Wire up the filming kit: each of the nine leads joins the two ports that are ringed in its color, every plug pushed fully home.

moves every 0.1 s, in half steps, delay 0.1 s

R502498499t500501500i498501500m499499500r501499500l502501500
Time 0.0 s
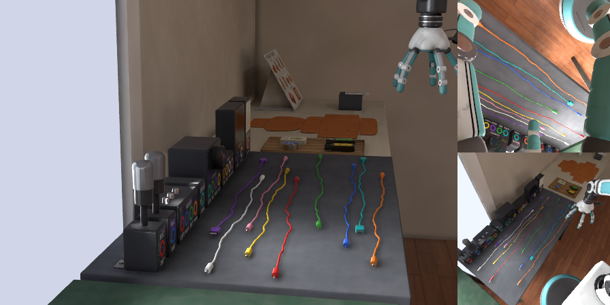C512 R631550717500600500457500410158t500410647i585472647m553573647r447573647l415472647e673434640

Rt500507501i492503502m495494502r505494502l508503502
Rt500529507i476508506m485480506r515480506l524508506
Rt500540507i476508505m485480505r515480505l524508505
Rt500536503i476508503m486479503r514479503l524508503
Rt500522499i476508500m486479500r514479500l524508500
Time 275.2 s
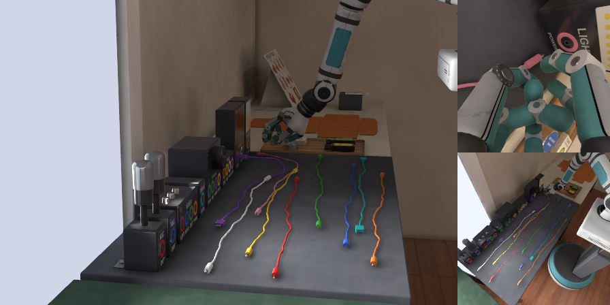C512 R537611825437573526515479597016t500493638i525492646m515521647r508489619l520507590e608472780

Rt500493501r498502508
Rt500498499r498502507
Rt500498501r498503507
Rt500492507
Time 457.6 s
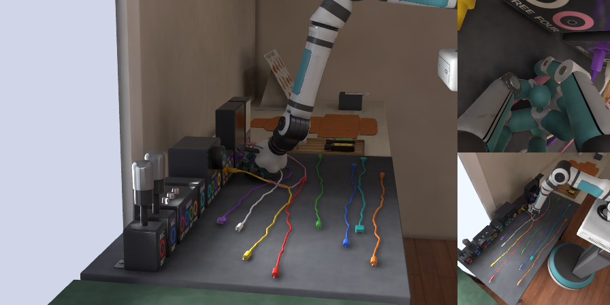C512 R520622760460569560568478570015t500512627i515493649m509515649r513491606l522508582e583484723

Rt500516475i492510493m500487493
Rt500516474i495511494m503488494
R504506501t500516473i496512494m505488494
Ri495513493m505486493
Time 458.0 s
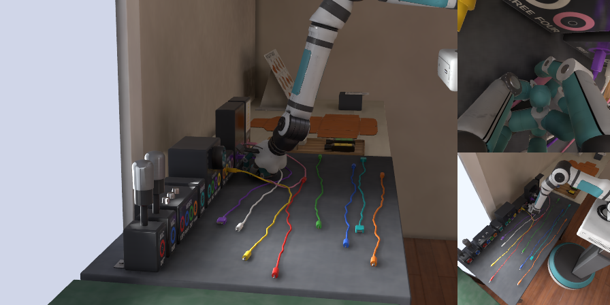C512 R520622760460569560567478571016t500512627i517494647m511516648r513490606l522508582e583484723

Rt500515476i493513493m503484492
R504500501i491514493m501482491
R512486500i489514493m499479491
R520470496t500515475i488515494m499480492
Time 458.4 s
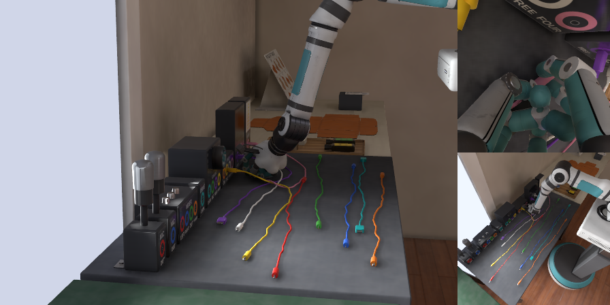C512 R520622759460570560567478571016t500513627i517494646m511516647r514490605l522508582e583484723

R529460490500498500500
R537462489500496500500
R542464488500488498500
R544468487497478496500
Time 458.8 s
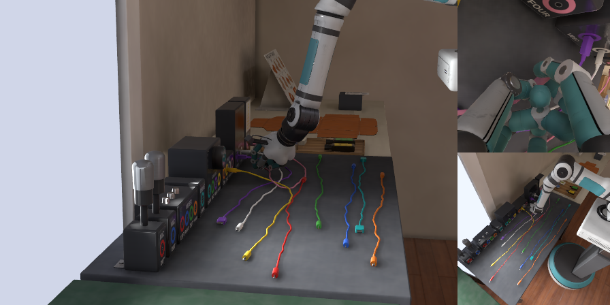C512 R527615757458570559565478573015t500512626i515493648m510515647r514490605l522508582e585475722

R539474493495470497500
R532482496495466497500
R522488498497464496500
R512492500497464496500
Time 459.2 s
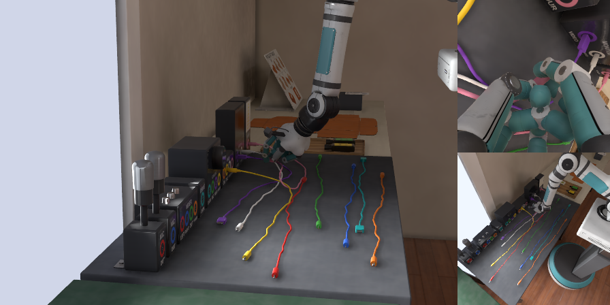C512 R534610755447572544543478588015t500512627i514493648m510515647r514490605l522508582e589465727

R498494502497466494500
R489496506497466494500
R477498508497464496500
R469502508497464496500
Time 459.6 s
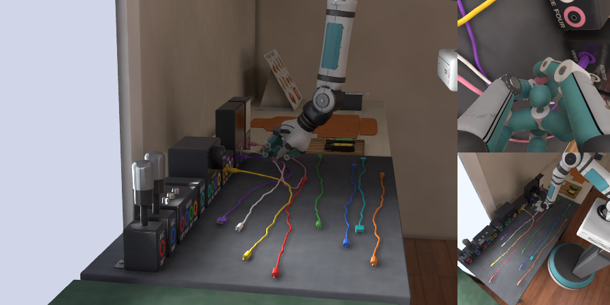C512 R532609755441575530522479595015t500512626i514493648m510515647r514490605l522508582e591463732

R461504509497466494500
R458508512497470494500
R458514512498480498500
R463520509500490500500
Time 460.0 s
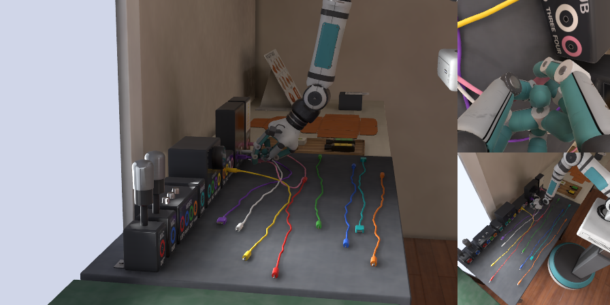C512 R522612757438577514497480598015t500512626i514493648m510514647r514490605l522508581e591466741

R480514504500496500500
hold
hold
hold
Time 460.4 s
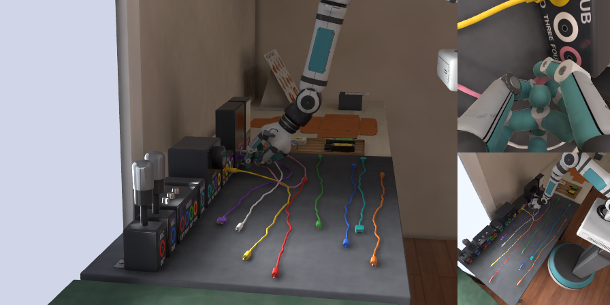C512 R519614757438578513495480598015t500512626i514493648m510514647r514490605l522508581e590468742

hold
R493500503500498502500
R483500505501498504500
R481500508499498504500
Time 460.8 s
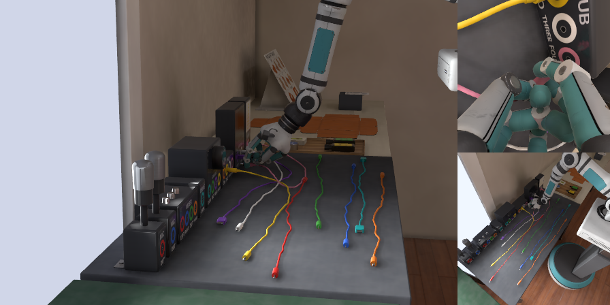C512 R518614757438577513495480598015t500513626i514493648m510514647r514490605l522508581e590469742

R483498507499498504500
R487498507
R489498504500500502500
R492498501
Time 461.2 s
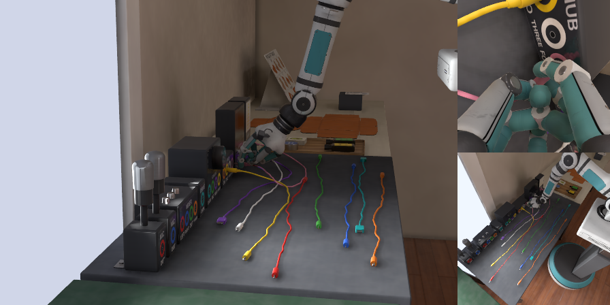C512 R514614759436576512494480598016t500513626i514493648m510514647r514490605l522508581e589471743

R494498501
R494496503
R494498503
R494496503
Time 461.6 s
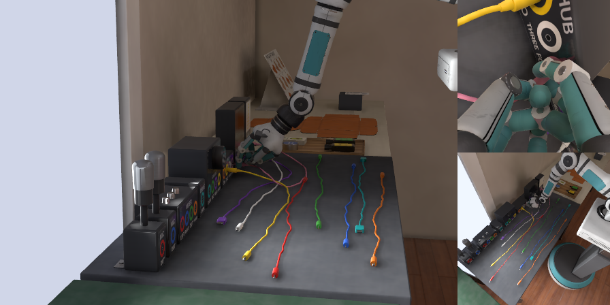C512 R512614759436576512494480598015t500513626i513493647m509514647r514490604l522508581e589471743

R494496503
hold
hold
R498498500
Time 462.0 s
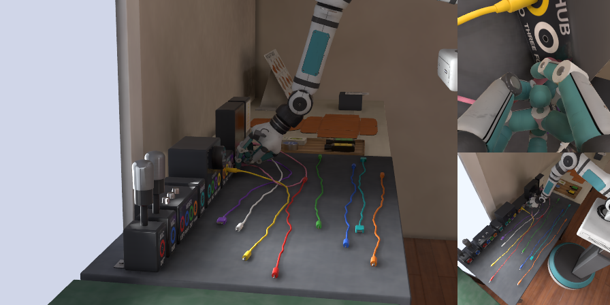C512 R512614759436576512494480598014t500513626i512492647m507514646r514490605l522508581e589471743

hold
R500498502
R512498500
R524498497500502500500
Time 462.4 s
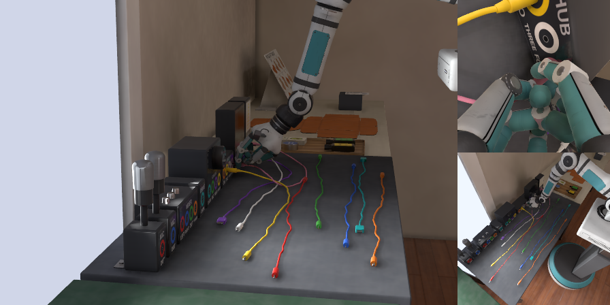C512 R512614759435575512494480598015t500513626i512492647m507514646r514490604l522508581e589472743

R526500497500510498500
R520500496499520494500
R514500497499526492500
R508502500499530492500
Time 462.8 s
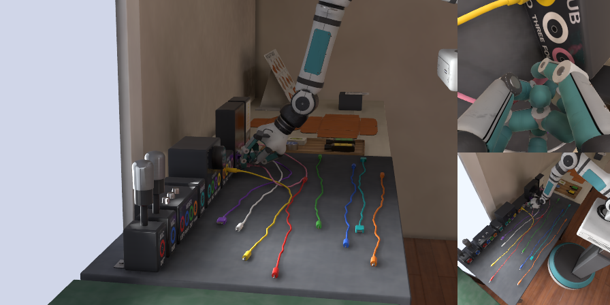C512 R516614758439577518504480598015t500513626i512492647m507514646r514490604l522508581e589470741

R509502502496534491500
R509502502496534491500
R508502500494534491500
R508502500494534491500
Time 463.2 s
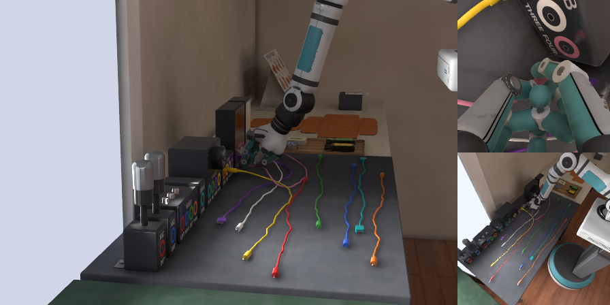C512 R518615759450582529526482595015t500513626i512492647m507514646r514490604l522508581e588469736

R507502503495534493500
R507502503495534493500
R509502504493534493500
R509502504493532493500
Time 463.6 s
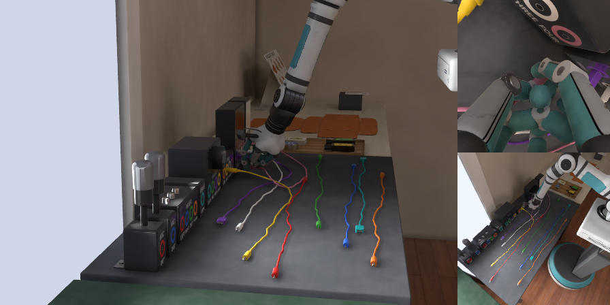C512 R519616759463586536548484586015t500513626i512492647m507514646r514490604l522508581e587470732

R507506503495526495500
R504512501495520497500
R504516501498512498500
R505520503
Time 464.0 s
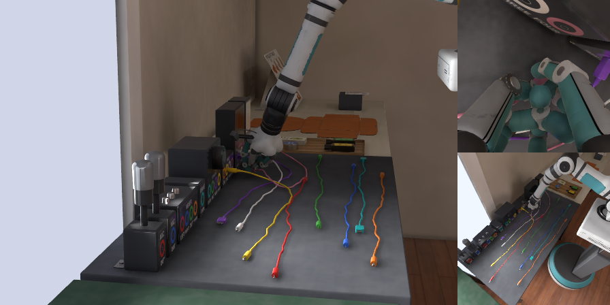C512 R520619760473588539562485577015t500513626i512492647m507514646r514489604l522508581e586474731

R503512504500502500500
hold
R504502501t500515474i506504500m504499500
Rt500515477i510507500m506498501
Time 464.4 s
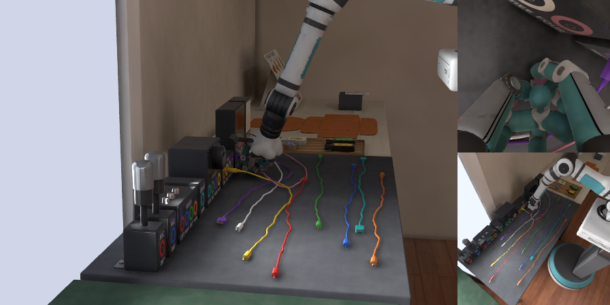C512 R520620760473588539563485576015t500513625i512492647m507514646r514489604l522508581e585475731

Ri511501500m509507500
Ri510498499m507507499
R502498502t500515476i509494499m505509499
Rt500515475i506493499m503508499
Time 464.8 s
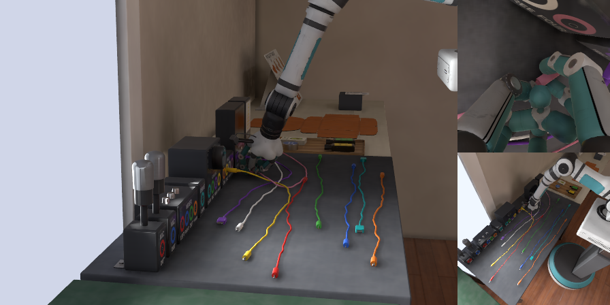C512 R521621760474588539563485576023t500514626i526491646m516522647r514490604l522508580e585475731

Rt500514474i501498500m500502500
Ri498502500m499498500
Rt500514477m498496501
Ri498503500m499497500
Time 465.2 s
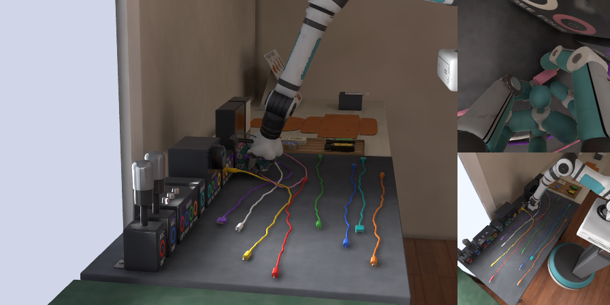C512 R521621760474588539563485576024t500514625i526490646m516524647r514489603l522508580e585475731

hold
Rt500514476m500499500
Rt500514475
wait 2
R501498496498506500500t500514477
R502496487498514498500
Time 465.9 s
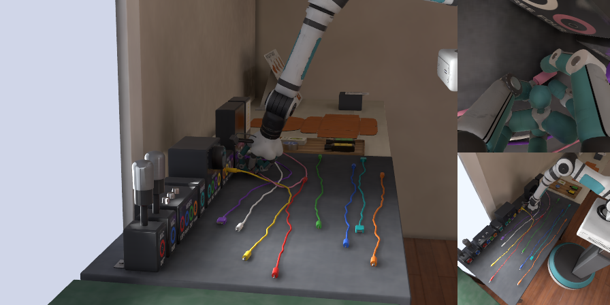C512 R521621760474588539563485576023t500513625i525492646m516522647r515489603l522508580e585475731

R506494480496514499500
R510494480495512497500t500514476
R510496488t500514475
hold
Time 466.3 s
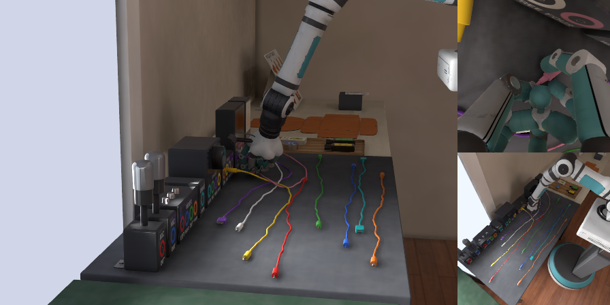C512 R522620755479590539570486570023t500514625i525492646m516522647r515489603l522508580e585475729

hold
Rt500514476
R502498502498500500500t500514477
R502498502496500499500
R500498502491500496500t500514476
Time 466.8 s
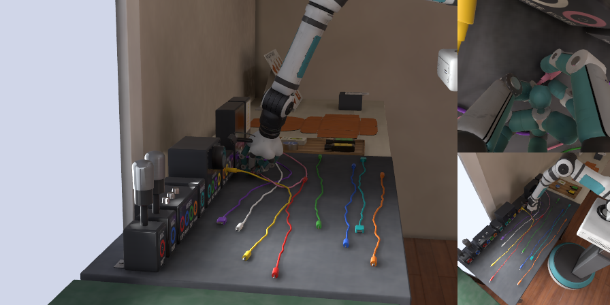C512 R522620755480590538570487570023t500514625i525492646m516522647r515489603l522508580e585475729

Rt500514475
hold
hold
Rt500514477
Ri490503501m494491500
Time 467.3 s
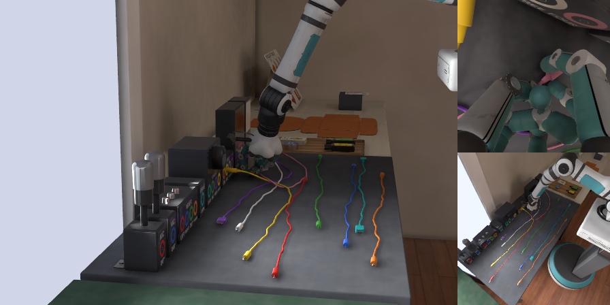C512 R522620755481592535570487570023t500514624i525492646m516522647r515489603l522508580e585475730

hold
Rt500514476i490503500m494492500
Ri489504499m494491499
Rt500514475i491505499m495491499
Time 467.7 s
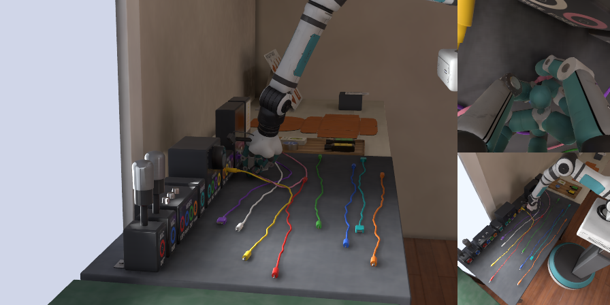C512 R522620755481592535570488570017t500514625i516493648m509515648r515489603l522508580e586475730

Ri490507498m496489498
Rt500514477i488509495m496485495
Ri490508495m496484492
Rm499486492
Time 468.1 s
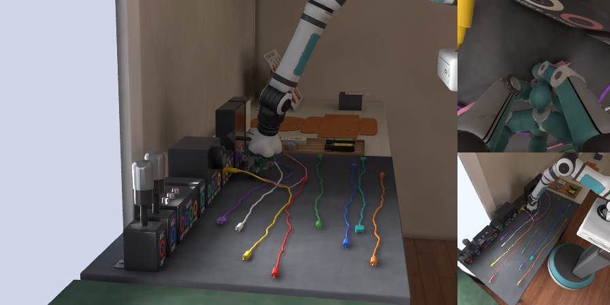C512 R522620755481592535570488570014t500514624i511495649m506511649r515489603l522508579e586474730

Rt500514476m504490495
Rm508494497
Rm511496498
Rm512496498
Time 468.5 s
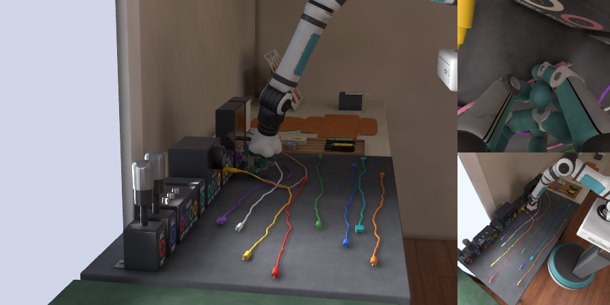C512 R521620755481592535570488570014t500514624i511496649m507510647r515489602l522508579e586474730

Rt500514477m509494497
Rm500493496
Rm490495497
R504502501m489499500
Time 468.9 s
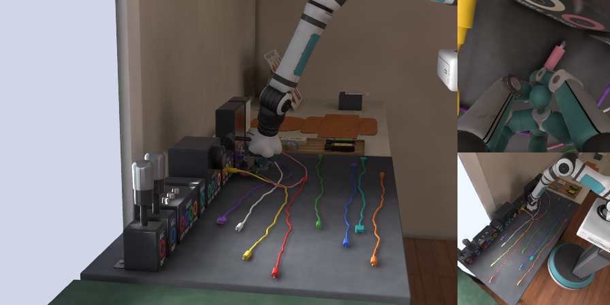C512 R521620755481592535570488570018t500514625i504500645m516509646r515489602l523508579e586474730

Rt500514475m491500500
Rm494500500
hold
Rt500514477
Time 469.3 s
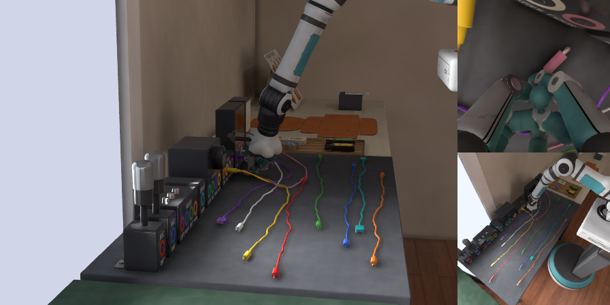C512 R522620755481592535570488570017t500514624i502501644m511512648r515489602l523508579e586475730

hold
Rm495497497
Ri500502501m503506500
Rt500513476i510498502m505509500
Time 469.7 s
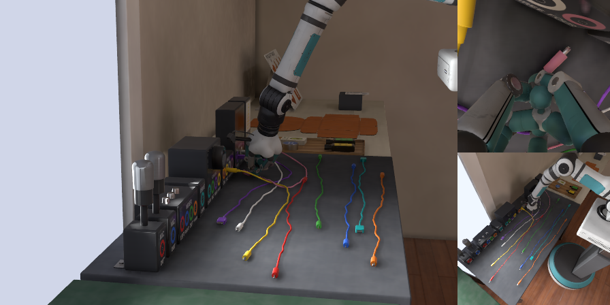C512 R522620755481592535570488570016t500515625i502501644m510511648r515489602l523508579e586475730

Rm506508500
Ri510496502m506506501
Ri509495501m503504500
Ri509495500
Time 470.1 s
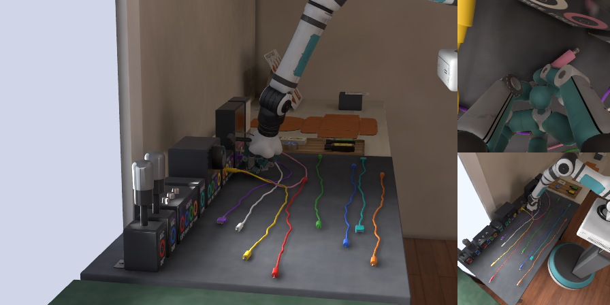C512 R522620755481592535570487570024t500514624i512499645m517521648r515489602l523508579e585475730

Ri509495500m500502499
Ri512495502
Ri510496502m500501499
Rt500514476
